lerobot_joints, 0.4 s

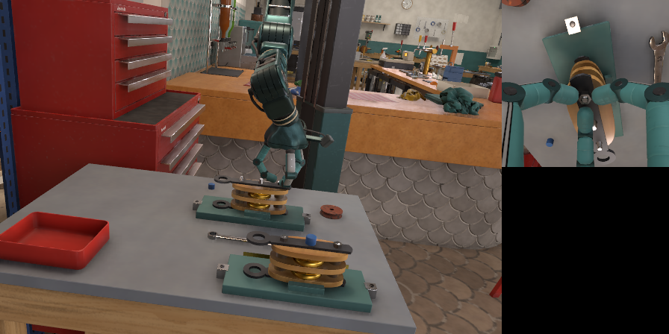R joints -70 51 29 28 -109 47, 203 477 941, 0 0 -100, 90 43 0, 18, tips 0 -17 136, 15 9 136, -15 9 136. Torso joints 801. Base. Camera 544 1287 1277, -29 -90 -33, -96 28 10
{"j1.pos": -69.7, "j2.pos": 51.3, "j3.pos": 29.2, "j4.pos": 28.4, "j5.pos": -109.1, "j6.pos": 46.5, "grip.pos": 12, "thumb_x.pos": 0.0, "thumb_y.pos": -17.5, "thumb_z.pos": 136.4, "index_x.pos": 14.9, "index_y.pos": 8.6, "index_z.pos": 135.9, "middle_x.pos": -15.2, "middle_y.pos": 8.8, "middle_z.pos": 136.0, "t1.pos": 800.9, "forward.pos": 0.0, "left.pos": 0.0, "turn_left.pos": 0.0}

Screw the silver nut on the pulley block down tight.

{"j1.pos": -69.4, "j2.pos": 49.5, "j3.pos": 32.6, "j4.pos": 30.3, "j5.pos": -108.3, "j6.pos": 51.6, "grip.pos": 6, "thumb_x.pos": 0.0, "thumb_y.pos": -12.5, "thumb_z.pos": 136.4, "index_x.pos": 11.1, "index_y.pos": 6.6, "index_z.pos": 135.0, "middle_x.pos": -11.4, "middle_y.pos": 6.7, "middle_z.pos": 135.1, "t1.pos": 800.8, "forward.pos": 0.0, "left.pos": 0.0, "turn_left.pos": 0.0}
